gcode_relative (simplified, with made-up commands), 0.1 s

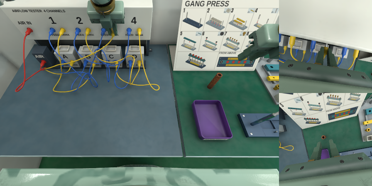R 466 -340 212, 35 0 -94, 0 -100 0, 26. L 629 107 186, 34 0 -94, -1 -100 0, 12. Base. Head 0 59. Camera 153 0 508, 52 0 -86, 0 -100 0

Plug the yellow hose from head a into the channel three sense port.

T2 G91 G1 X4.0 Y-0.3 Z0.1 A0.0 B0.0 C0.0 S0.3
